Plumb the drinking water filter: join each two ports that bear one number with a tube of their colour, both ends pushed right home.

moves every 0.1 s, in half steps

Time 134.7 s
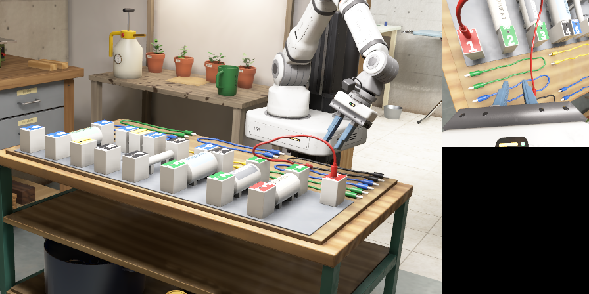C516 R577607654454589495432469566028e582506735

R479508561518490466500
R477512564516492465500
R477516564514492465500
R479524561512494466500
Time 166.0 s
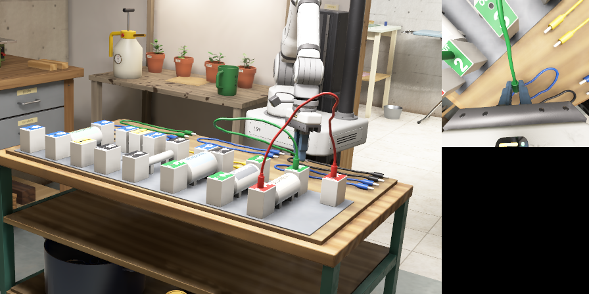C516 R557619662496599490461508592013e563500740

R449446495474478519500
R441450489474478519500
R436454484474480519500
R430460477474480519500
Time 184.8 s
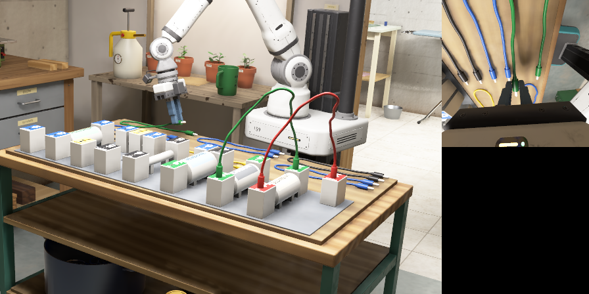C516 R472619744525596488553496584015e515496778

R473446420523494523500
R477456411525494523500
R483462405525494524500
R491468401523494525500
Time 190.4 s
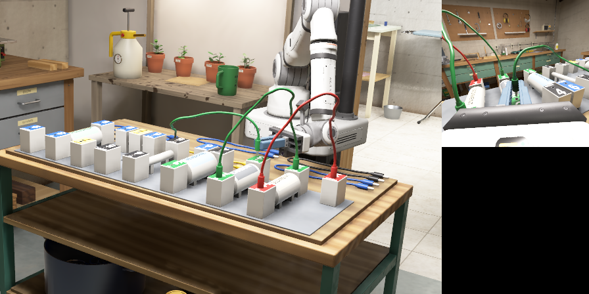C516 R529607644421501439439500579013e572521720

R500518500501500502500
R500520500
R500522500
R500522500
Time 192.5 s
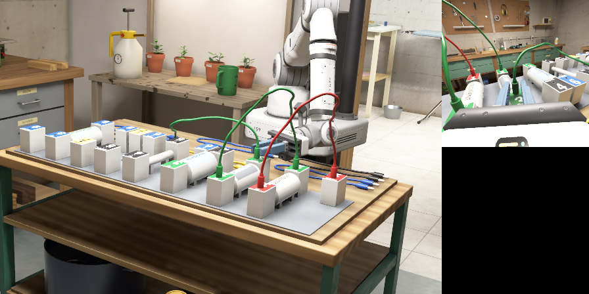C516 R528610644421507440440499580022e572520721

R499474498520498472500
R502484501512498482500
hold
hold
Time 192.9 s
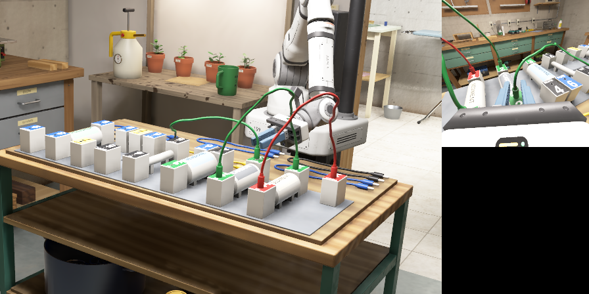C516 R528606644423526441439500579022e570511728

R499500498500500500478
hold
hold
hold
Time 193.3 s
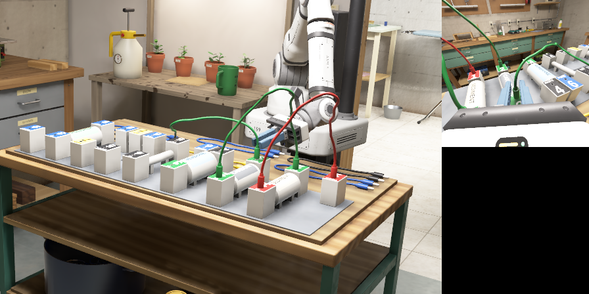C516 R528606643423527441439500579013e570511728

hold
hold
R500502500
R500512500501500498500
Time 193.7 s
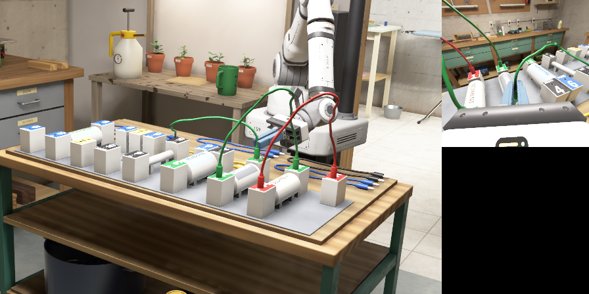C516 R528606644423526442439499579007e570511727

R500526500503500495500
R502538499506500492500
R502548499508498490500
R500542500
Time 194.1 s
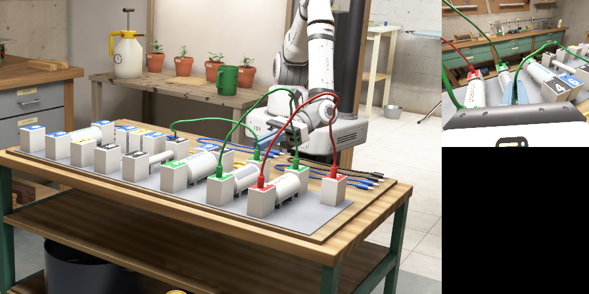C516 R528607644424526441439501579008e570513726

R500538500
R500520500507500496500
R500504500504500501500
R500498500
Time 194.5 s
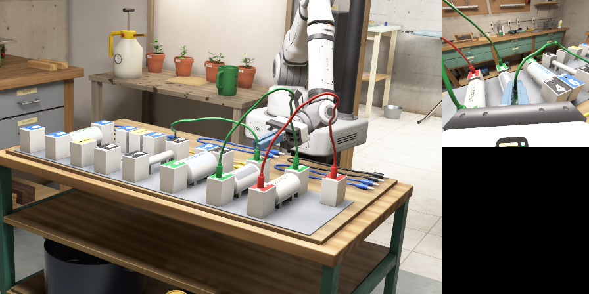C516 R528607643423526441439500579008e570512727

hold
hold
R500498500500500500520
hold
hold
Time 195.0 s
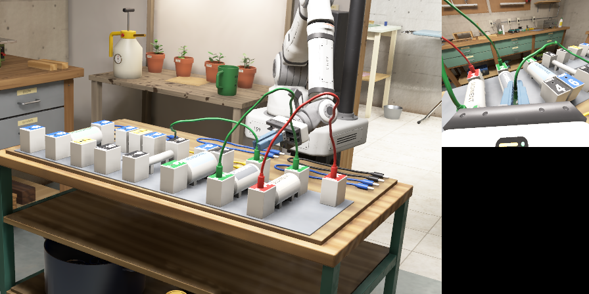C516 R528607643424527441439500579008e570512727

hold
hold
hold
R501500502
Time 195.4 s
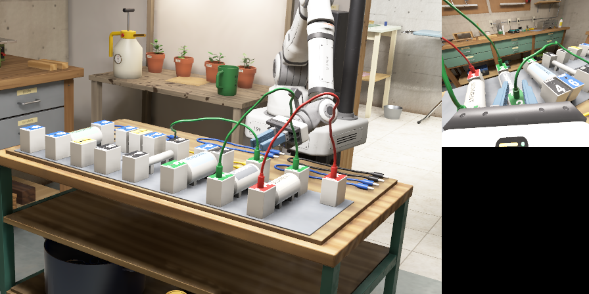C516 R528607643424527441439500579028e570512727

R505498505
R513496509
R524492521498502499500
R533488531495504495500
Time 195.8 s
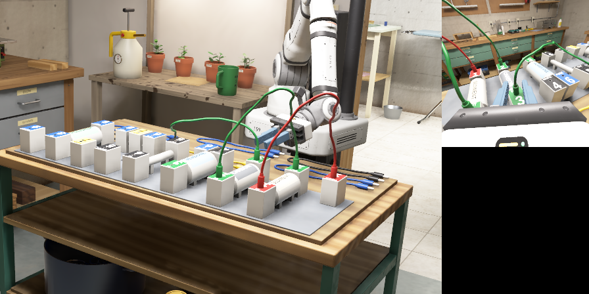C516 R531606647423527442440501580028e572510729

R530486536491508488500
R517488535487514483500
R506494531484518477500
R499496527481522476500
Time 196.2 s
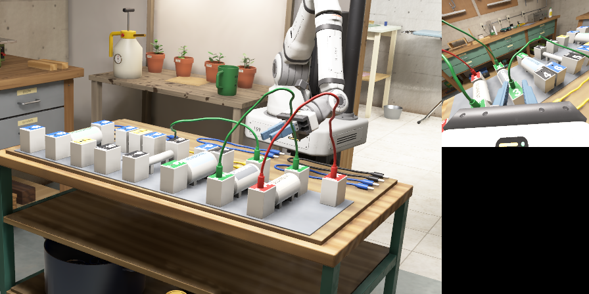C516 R535604654422532447450517585028e574506733

R491496527479524476500
R486498526480524478500
R484498527480524478500
R484500525480524478500
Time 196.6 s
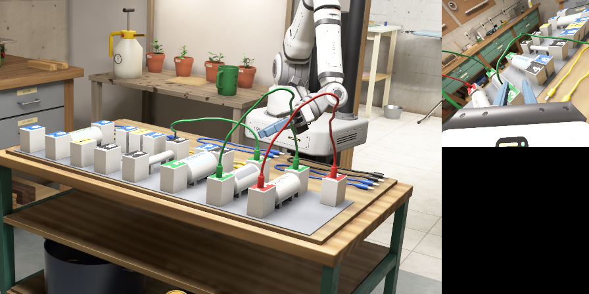C516 R532603659419538456470537588028e574503736

R484498525480524478500
R483498523480524480500
R483500523480526480500
R483502523481526482500
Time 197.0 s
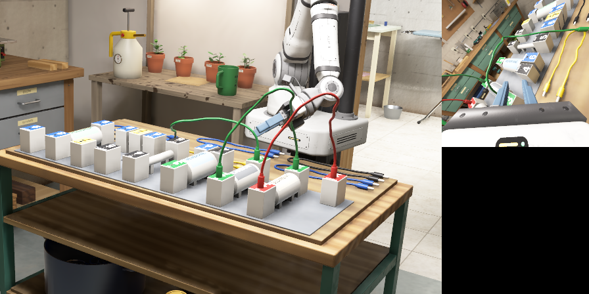C516 R528603664418545465493553585028e572501739

R483500521479526483500
R483500521479526483500
R483500521479526483500
R483500521479528483500
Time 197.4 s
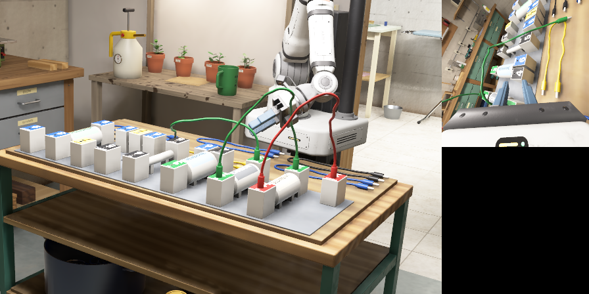C516 R524603669418550474516565574028e570500741

R483500521479528483500
R483500521479528485500
R482500519479528485500
R484500519479528485500
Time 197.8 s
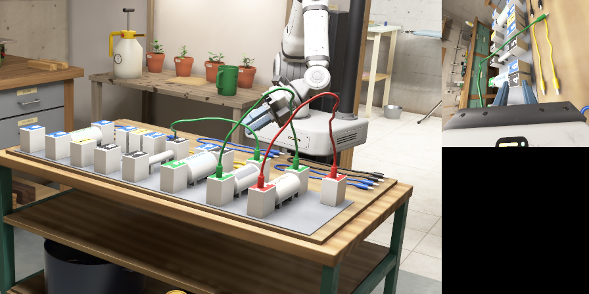C516 R521603673419557482538572558028e567498742

R484502519480528487500
R484502519480528487500
R484500519480528487500
R482500519480528487500
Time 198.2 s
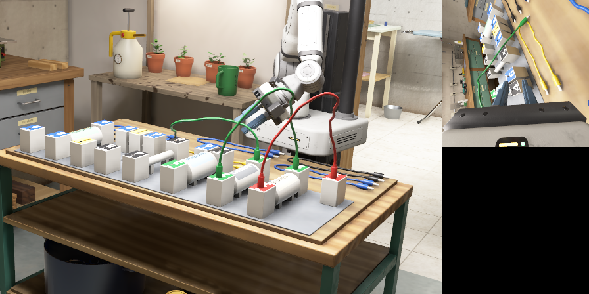C516 R517603677423563490556574537028e565497744

R484502519480528487500
R484502517480530487500
R484502517480530489500
R484502519480530489500
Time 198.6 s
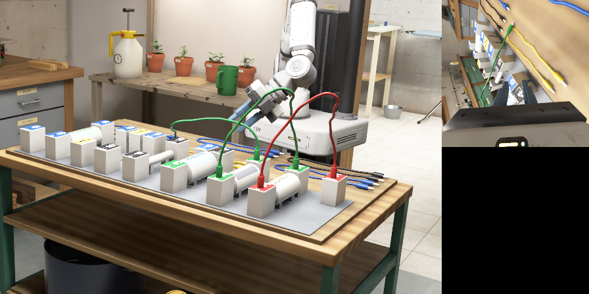C516 R514604680427569497568572513028e562496746

R484500519480530489500
R484500517481530491500
R484502517481532491500
R485502514481532491500
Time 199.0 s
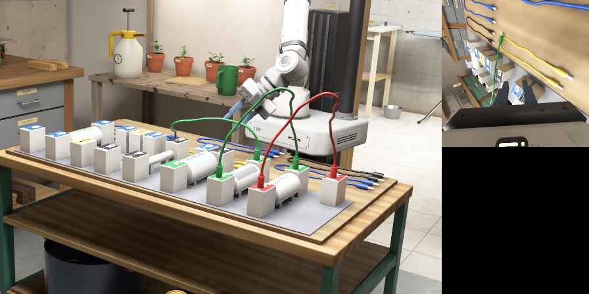C516 R510604684433574503573567486028e559495748

R486502516481530491500
R486502516481530491500
R486502516481532491500
R485502514481532491500
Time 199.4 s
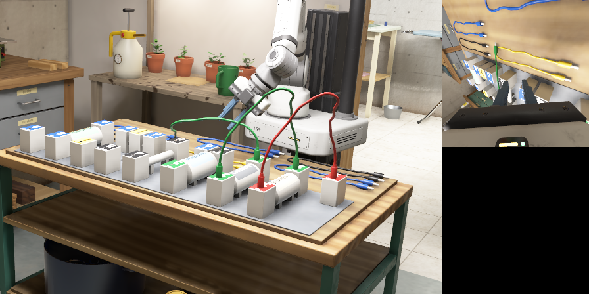C516 R507605687439579507571558460028e556494750

R486502516481532492500
R486500516483532492500
R486502516483532492500
R483502515483532492500
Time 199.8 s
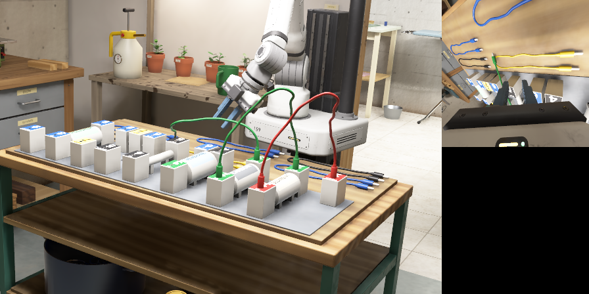C516 R504605691446584510562547437028e553493751

R485502514483534492500
R485502514483534492500
R485502514484532494500
R485502514484532494500
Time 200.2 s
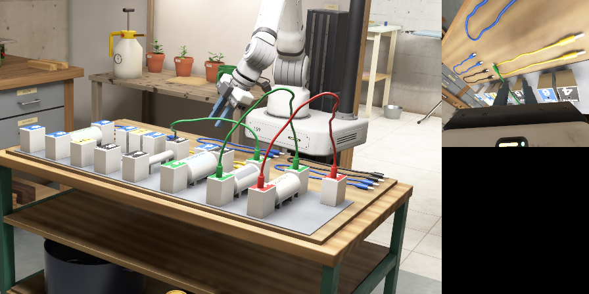C516 R501606693454588512546535419028e550493753

R487502514484534494500
R485502514484534494500
R485502512484534494500
R485502512486534493500
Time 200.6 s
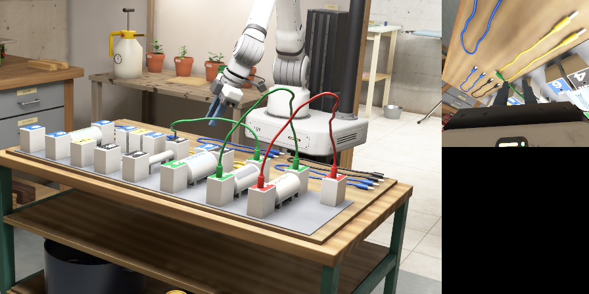C516 R498606696460591512528525407028e547493755

R485502512486534493500
R487504514486534493500
R487502514486534493500
R485502514486534493500
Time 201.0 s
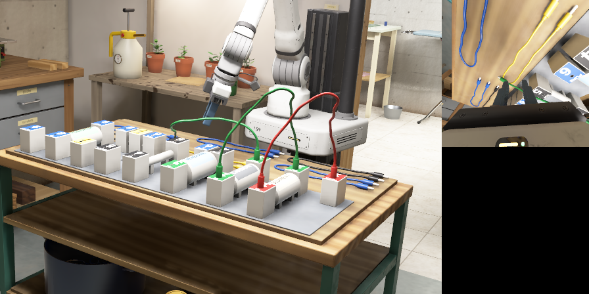C516 R494607699469594511501512401028e545492757

R485504512486534495500
R485504512486536495500
R487504512488536493500
R485502512488534493500
